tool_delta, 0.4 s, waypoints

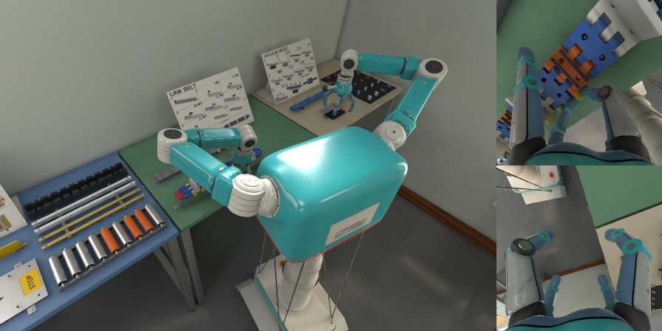R 418 702 1109, 2 100 0, 44 -1 90, 96, tips 0 -55 123, 55 0 123, 0 54 123, -55 0 123. L -21 891 894, -14 98 17, 75 -1 66, 8, tips 0 11 123, 82 0 119, 0 -11 123, -76 0 122. Base. Camera 951, 2 70 72, 100 -2 0

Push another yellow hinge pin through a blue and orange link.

R500501501499500498501t500500500i500500500m500499500 L501500500500500500510t500505499i500500500m500494499r500500500
